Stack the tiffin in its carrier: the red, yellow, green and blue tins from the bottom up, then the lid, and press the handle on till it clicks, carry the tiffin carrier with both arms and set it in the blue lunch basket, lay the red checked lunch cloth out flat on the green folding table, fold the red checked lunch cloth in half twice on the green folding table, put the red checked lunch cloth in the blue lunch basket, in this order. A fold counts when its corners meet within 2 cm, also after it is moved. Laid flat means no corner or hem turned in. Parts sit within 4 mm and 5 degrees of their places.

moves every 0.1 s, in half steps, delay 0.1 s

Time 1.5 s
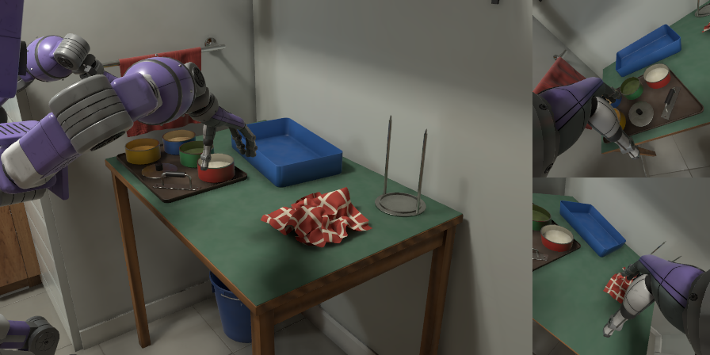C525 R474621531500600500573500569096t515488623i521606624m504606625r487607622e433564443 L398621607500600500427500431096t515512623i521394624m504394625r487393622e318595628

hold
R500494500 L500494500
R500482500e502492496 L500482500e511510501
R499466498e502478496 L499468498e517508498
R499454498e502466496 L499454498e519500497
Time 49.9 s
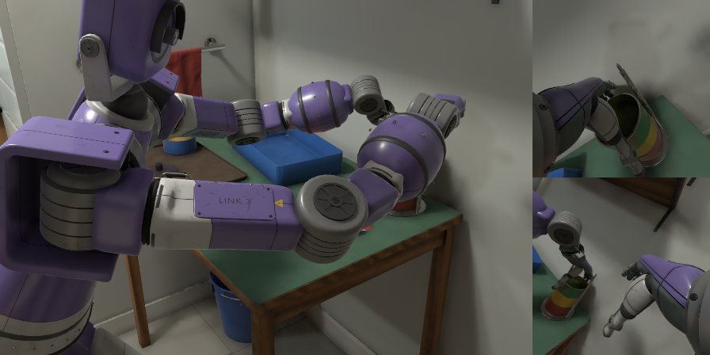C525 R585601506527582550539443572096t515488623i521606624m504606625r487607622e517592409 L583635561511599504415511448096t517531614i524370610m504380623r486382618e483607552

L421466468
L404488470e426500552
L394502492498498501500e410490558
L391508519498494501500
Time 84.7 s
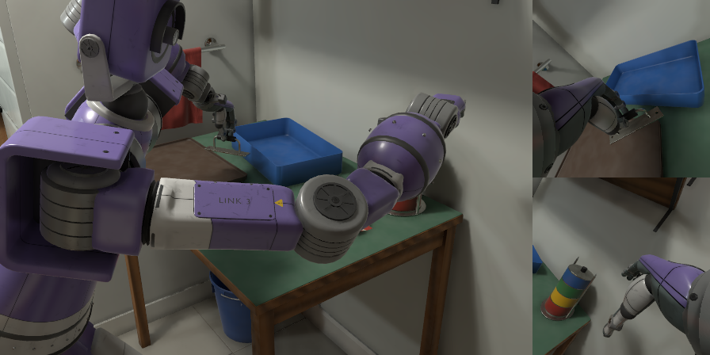C525 R585601506527582550540443572096t515488623i521606624m504606625r487607622e517592409 L477635611505600509453510412008t515463624i524441625m507440625r490458556e404549562

L666444498502520499500e559586555
L663440482502520499500e573588550
L646438470502518499500e585578539
L640436456502516499500e597574532
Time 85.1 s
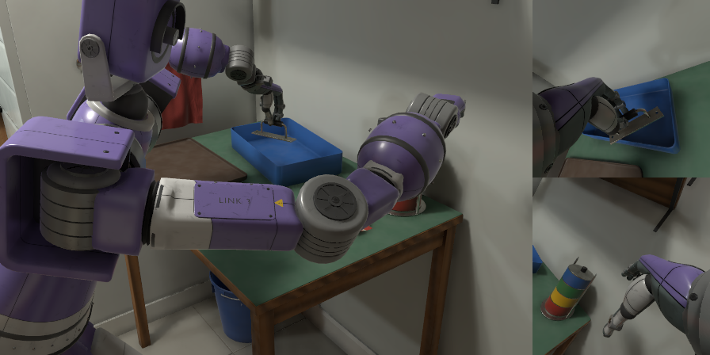C525 R585601506527582550539443572096t515488623i521606624m504606625r487607622e517592409 L510623608506599508441510420008t515463624i524441625m507440625r490458556e418566572

L625436448502516499500
L614436439502518499500
L601440433500520500500
L585444430500520500500e591548492
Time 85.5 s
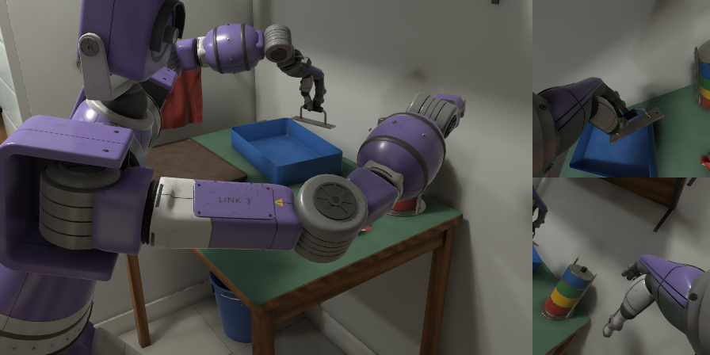C525 R585601506527582550539443572096t515488623i521606624m504606625r487607622e516592409 L534610596507599507432510427008t515463624i524441625m507440625r490458556e439578575

L570450431502522499500e579544489
L555458433502524499500e570540486
L545462436500524500500e561532484
L533470447500522500500e551522485
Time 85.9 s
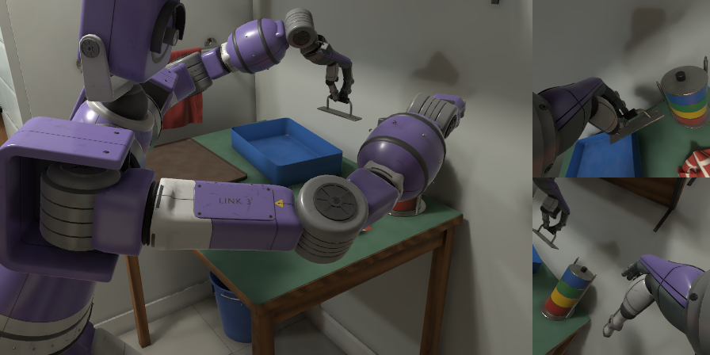C525 R585601506527582550539443572096t515488623i521606624m504606625r487607622e517592409 L546601582508599506421510440008t515463624i524441625m507440625r490458556e454586573

L524476458500518500500e535516488
L516484470500514500500e526512490
L508492485e512508495
hold
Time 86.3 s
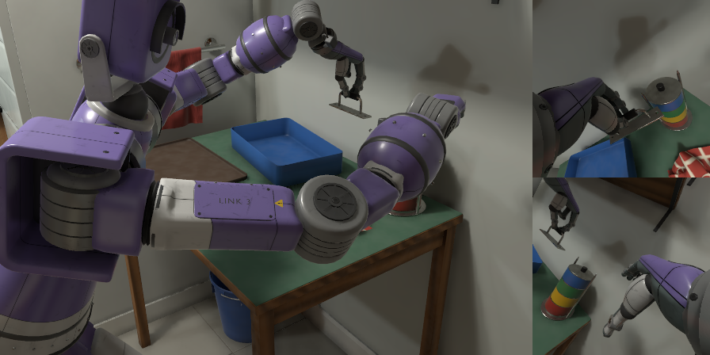C525 R585601506527582550539443572096t515488623i521606624m504606625r487607622e517592409 L550598576509599505415510448008t515463624i524441625m507440625r490458556e460588571

hold
hold
L514500495
L532500488
L555502478
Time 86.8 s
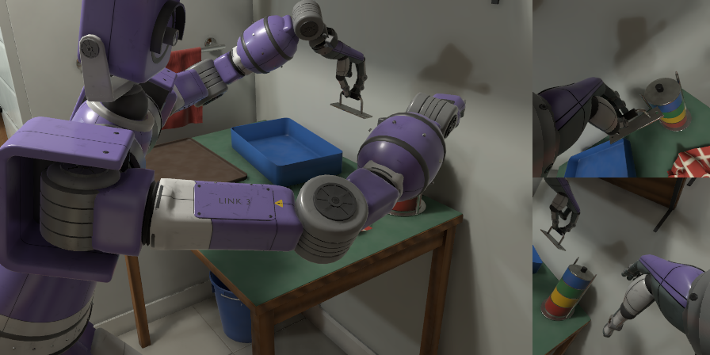C525 R585601506527582550539443572096t515488623i521606624m504606625r487607622e517592409 L552597575509599505415510448008t515463624i524441625m507440625r490458556e463589569

L573502473
L587502469
L589502467
L587502469
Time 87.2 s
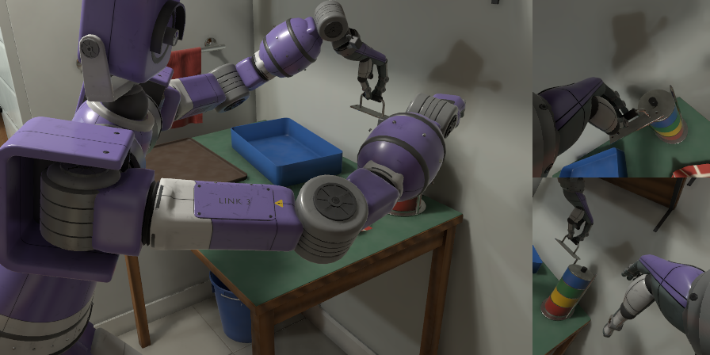C525 R585601506527582550539443572096t515488623i521606624m504606625r487607622e517592409 L567598570508600505415509448008t515463624i524441625m507440625r490458556e480590560

L581502471t510453468i494528485m497527483r500499500
L562502477
L542502484
L522500494
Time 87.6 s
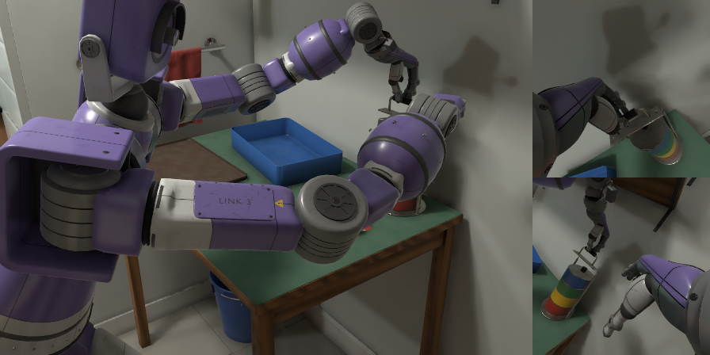C525 R585601506527582550539443572096t515488623i521606624m504606625r487607622e517592409 L581598565508600505415509448008t516464624i524441625m507441625r490457556e490588552

hold
hold
hold
L498504501500506497500
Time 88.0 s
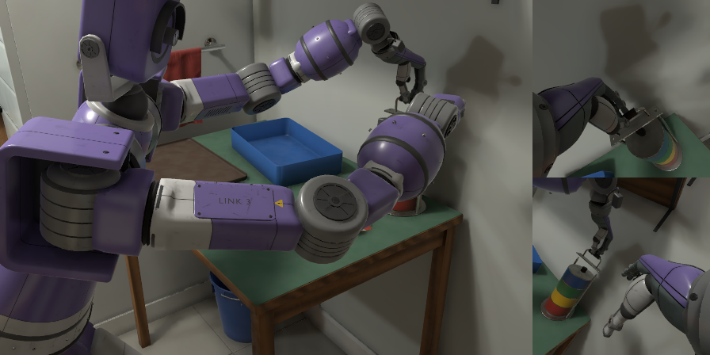C525 R585601506527582550539443572096t515488623i521606624m504606625r487607622e517592409 L584598564509599505415510448008t517464624i524441625m507441625r490457556e492587550

L498508501502510496500
L498510501502510496500
L498510501
L500512500
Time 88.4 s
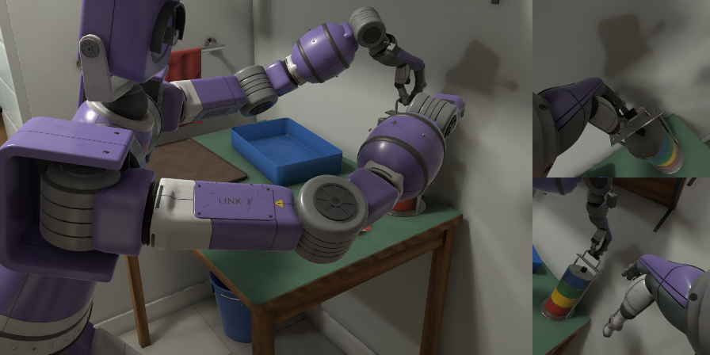C525 R585601506527582550539443572096t515488623i521606624m504606625r487607622e517592409 L583600564511599506413513453008t517464624i524441625m507441625r490457556e490589552

L500512500500502500500
L500512500t507452467m498525484
L500510500
L500506500
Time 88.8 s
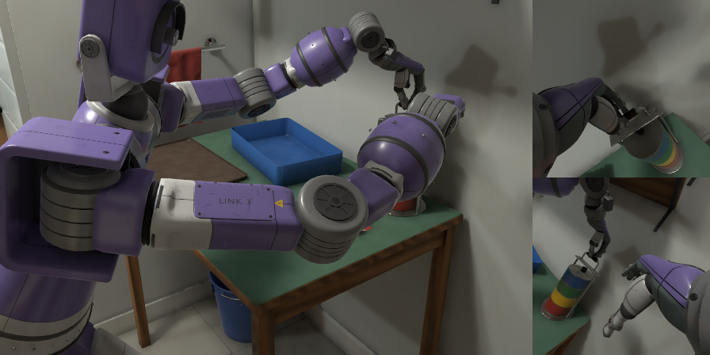C525 R585601506527582550539443572096t515488623i521606624m504606625r487607622e517592409 L584603564511599506412513454008t516464624i524441625m506441625r490457556e489591552

hold
hold
L500506500
L500514500
L500518500
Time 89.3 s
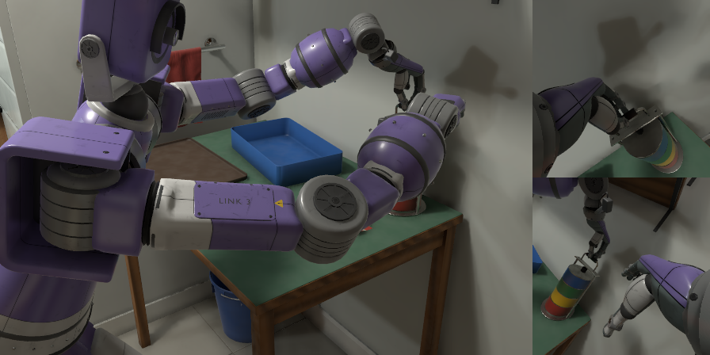C525 R585601506527582550539443572096t515488623i521606624m504606625r487607622e517592409 L584604564511599506412512453008t516464624i524441625m506441625r490457556e489592553

L500518500
L498524501
L498530501t507453468
L500536500
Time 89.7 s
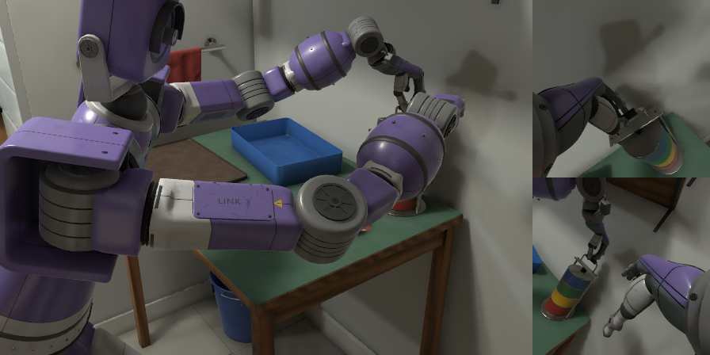C525 R585600505527582550539443572096t515488623i521606624m504606625r487607622e517592409 L584604564513599506413514454008t516464624i524440625m506441624r490457556e488592553

L501542502t507451465i494527486m499525485
L501542502
hold
hold
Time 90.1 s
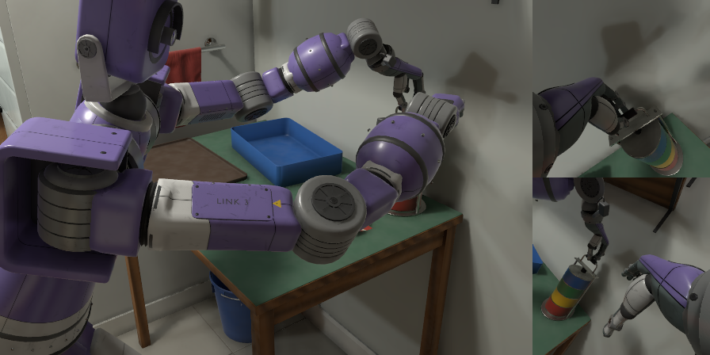C525 R584600505528582550539443572096t515488623i521606624m504606625r487607622e517592409 L584605564514599506413515454008t516463623i525440625m506440624r490457556e488593553

L500528503
L500516503
L501504502e503490500
L501496502
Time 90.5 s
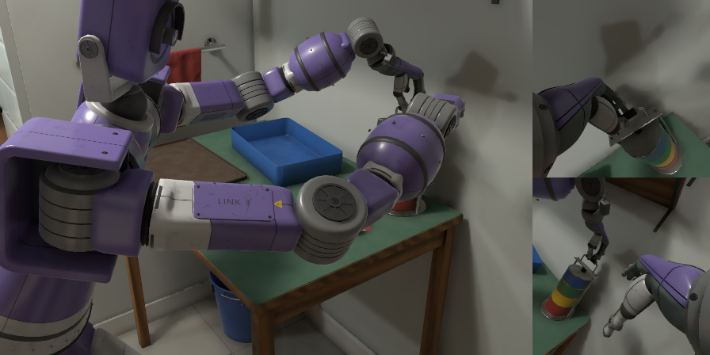C525 R585601505527582550539443572096t515488623i521606624m504606625r487607622e517592409 L584605564512599506412513454008t516463623i525440625m506441624r490457556e488592553

L500494503
hold
hold
R498502489505504503500 L500498500t503472487i497514494m500514493
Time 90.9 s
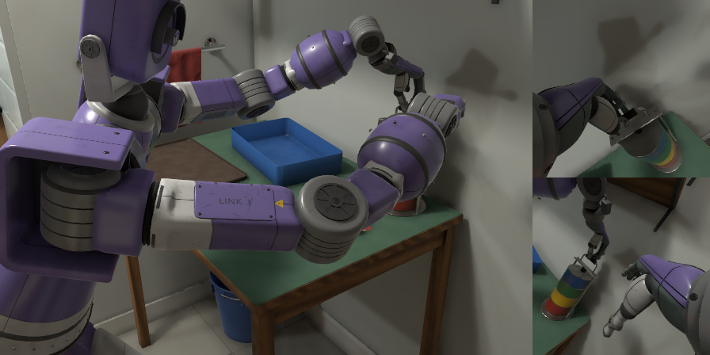C525 R585601506527582550539443572096t515488623i521606624m504606625r487607622e517592409 L584604564511599506412512453008t516463623i525440625m506441625r490457556e488591553

R497506473511508509500 L500500500t500501500i500500501m500501500
R497512454516512515500 Li500499500m500499500
R497514442520514520500 L500502500t500501500i500498500m499498500
R496516435521516524500 L500496500t500500499i500498499m499498499
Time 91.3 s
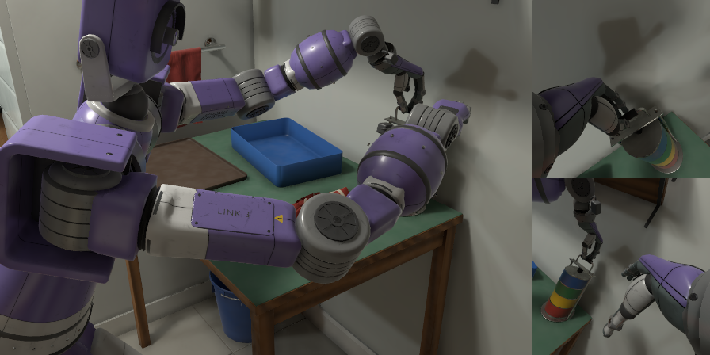C525 R584602498524579556550440562096t515488623i521606624m504606625r487607622e516598400 L584604564511599506412513453013t517466624i525438626m506439625r490457556e488591553

R494516433522516526500 L500486500t500501499i500497499m499498499
R494518433524518524500 L500466500t499510500i500492500m500492500r500502504
R494518433524518524500e477536438 L497450500t499515501i499487501m501486501r500501505
R493516432524518524500 L485450492493498498500t499518501i499484501m501482501r500501505
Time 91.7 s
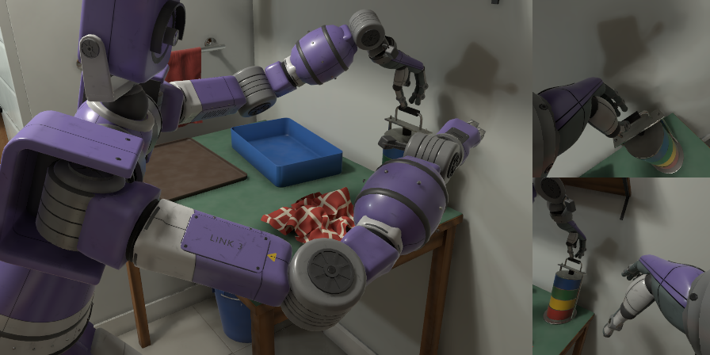C525 R583606484518573566568442545096t515488623i521606624m504606625r487607622e512606387 L583598564511599506412513453029t516474624i525430625m506431625r490458559e490588552

R495516430524516524500 L467460481488496495500t499518500i499483500m500482500r500501505
R493518432524516524500 L442476471478494490500t499518500i500482500m500482500r500501505
R494516433525518526500 L422490460470492487500t500518500i500482500m500482500r500501504
R493516434524518524500 L412498455464492486500t500515500i500486500m500485500
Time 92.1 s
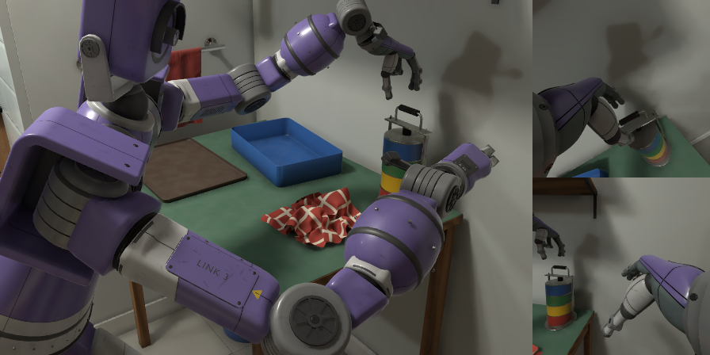C525 R582608470515563576582449526096t515488623i521606624m504606625r487607622e505614376 L573592558518598492415512448074t515496624i524407626m506408625r490459565e482591558

R494518433522518526500 L408500453463492488500i500493499m500493500e416528550
R494518433522518526500 L412500452463492488500
R494518433524518524500 L417502451464492486500
R493520432524518524500 L428508446463492488500
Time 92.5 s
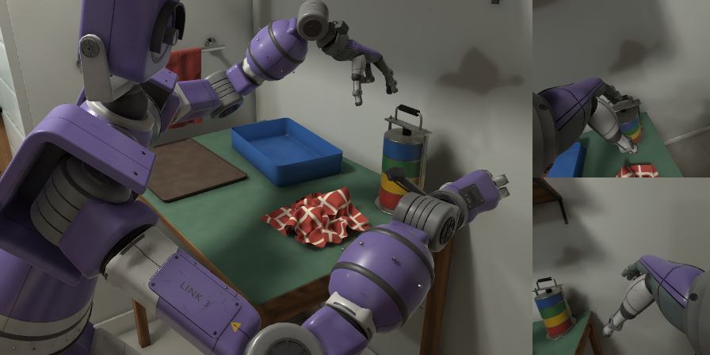C525 R580612456515552584592462507096t515488623i521606624m504606625r487607622e497621368 L556592547530591470420507441090t515505624i524400625m506400625r490460566e465596567

R493518432524516524500 L444514443463494488500
R493518432524518524500 L464524438463494488500
R493518434524518524500 L483530435464492486500i500501500
R492518433524518524500e458514468 L502538429464492486500
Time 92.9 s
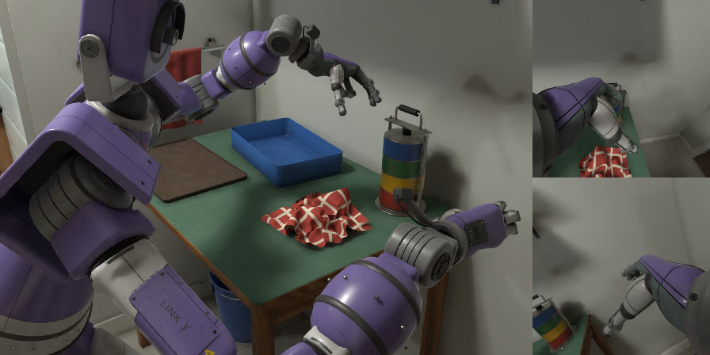C525 R579615442518540590597479489096t515488623i521606624m504606625r487607622e488626361 L548595534540577450423499436090t515506624i524400625m506400625r490460566e453600570

R494516433524516524500 L519542428464492486500
R494518433524518524500 L530548425464492486500
R493520434524518524500 L535554421464492486500
R491518436524518524500 L536554420464492486500
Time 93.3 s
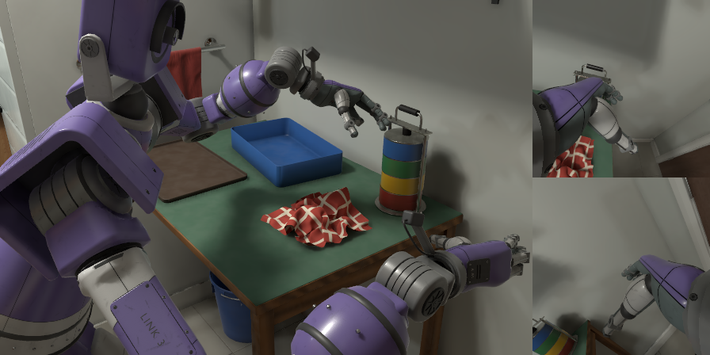C525 R578618428524528593597499475096t515488623i521606624m504606625r487607622e480628355 L554604518551557436427489433090t515505624i524401625m506400625r490460566e455615563

R491516436524516524500 L538552422466492485500
R491518436522516526500 L538554419466492485500
R494516439520516523500 L538554419464492486500
R494512454517514517500 L536550423467492487500e506578412
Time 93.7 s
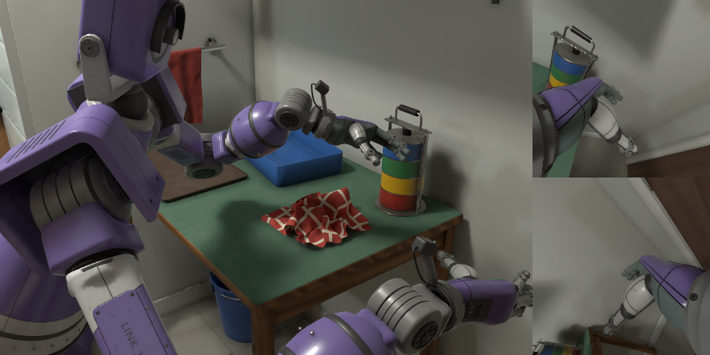C525 R577621416531518593592520466096t515488623i521606624m504606625r487607622e473629350 L562614501559535427429480433090t515505624i524401625m506400625r490460566e459633548

R495508467512510511500 L534550427467492487500e500570409
R498504483505504506500 L526538442474492488500e498552425
L518528460482494492500e498536443
L510512481e498518470
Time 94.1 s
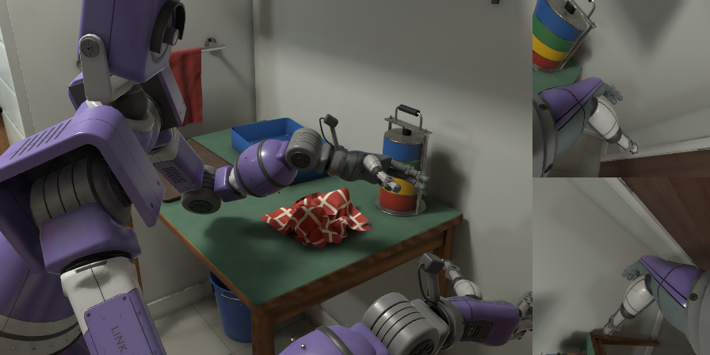C525 R576622411534515593589527463096t515488623i521606624m504606625r487607622e470629349 L568621489565516425430473434090t515505624i524401625m506400625r490460566e459644533

L502506493497500500500
hold
hold
L501498502t512509498i497498500m498491500r500505503
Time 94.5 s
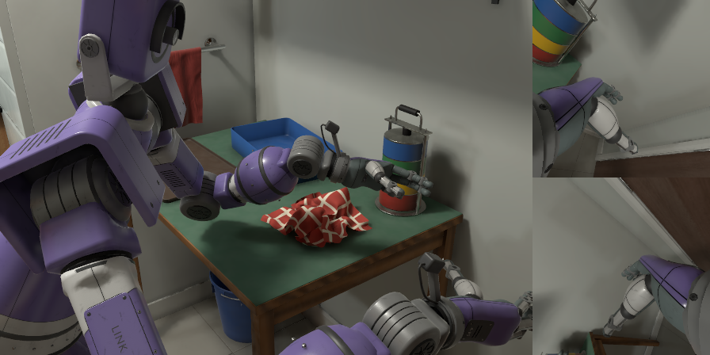C525 R576622411534515593589527463096t515488623i521606624m504606625r487607622e470629349 L568622488565515425430473434090t515505624i524401625m506400625r490460566e459645532

Lt524519493i499478492m498479496r500501509
Lt523524488i501477491m499476493r499497513
Lt524519487m500476491r498496513
Lt526511486i502489493m500482492r498494513
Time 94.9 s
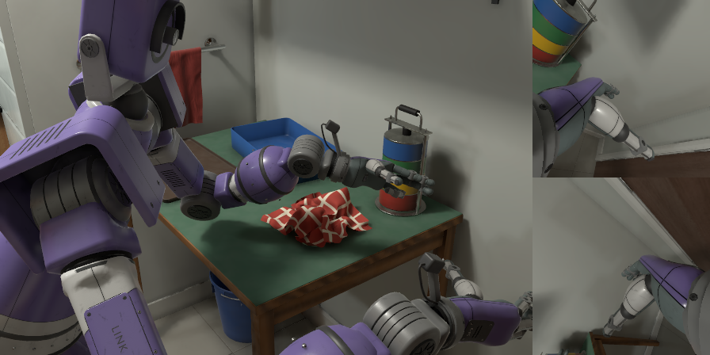C525 R576622411534515593589527463096t515488623i521606624m504606625r487607622e471629349 L568622488565515425430473434096t541526615i524379617m505375619r489459579e459645532

Lt528504486i501491493m500487494r499492513
Lt525504485i501491493m500490495r500490513
Lt522501484i501491493m500492495r500489512
Lt521499483i501492493m500493496r500487511
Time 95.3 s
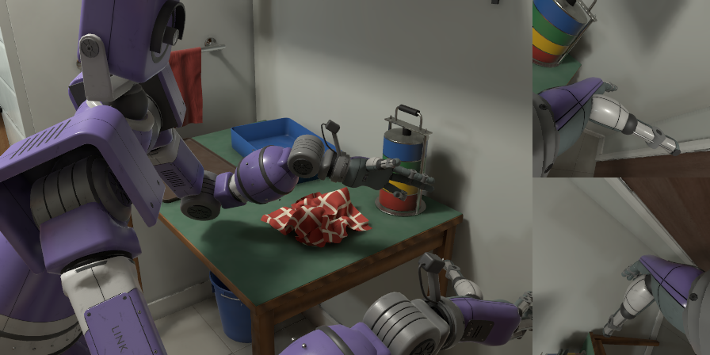C525 R576622411534515593589527463096t515488623i521606624m504606625r487607622e471629349 L568622488565515425430473434096t572525603i525373613m505360613r488451593e459645532

Lt519500482i501492493m500494497r500485510
Lt516496484i500493493m500496498r499484509
Lt516494482r499483507
Rt514493497i501509496m500510498r499509497 Lt514496482i500495495r499482505
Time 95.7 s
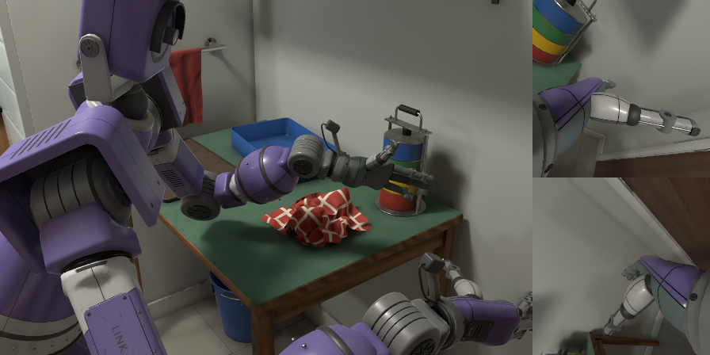C525 R576622411534515593589527463096t515488623i521606624m504606625r487607622e471629349 L568622488565515425430473434096t598521580i525365606m505353609r488429608e459645532

Rt525483491i502512494m500522493r497523489 Lt511495485r499481504
Rt523481488i503510495m500524491r497522489 Lt510494483r499480502
Rt520486489i502510495m500520491r497521486 Lt510495477r499480500
Rt522495490i501510495m500514493r498513490 Lt509492478r499483499
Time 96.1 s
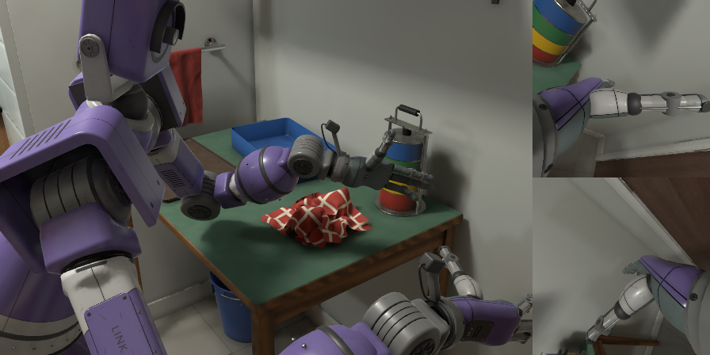C525 R576622411534515593589527463096t539471614i523613621m504629618r485629612e471629349 L568622488565515425430473434096t612513562i525363604m504353609r487408612e459645532

Rt521499492i501509494m500510495 Lt507491479r499488500
Rt522501490i501509493m500508495 Lt505492481r499491501
Rt521502489i501509494m500507496r500501499 Lr499493501
Rt521503487i501509494m500505497 Lr500493500
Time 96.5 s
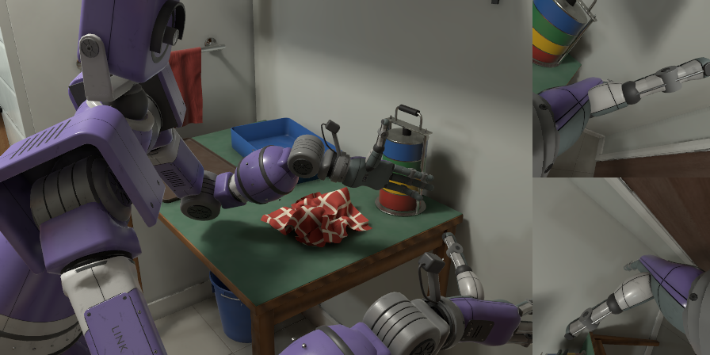C525 R576622411534515593589527463096t569470601i524624615m504644610r483639603e471629349 L568622488565515425430473434096t622499534i525363604m505353609r485390612e459645532

Rt519504487i501509493 Lr500493500
Rt519505484i501509492 Lr500493500
Rt517506484i501508492 Lr499493499
Rt516507484i501508493 Lr499493499
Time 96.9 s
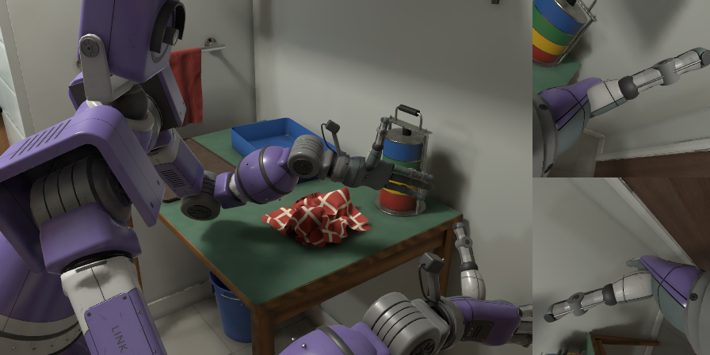C525 R576622411534515593589527463096t594476583i525633608m504646609r483639603e471629349 L568622488565515425430473434096t622497533i525363604m504353609r485381612e459645532

Rt513507485i501506494 Lr499493498
Rt512507484 Lr500493498 B500503504
Rt511508481 Lr500493498 B499508511
Rt510508481 Lr500494498 B498515519
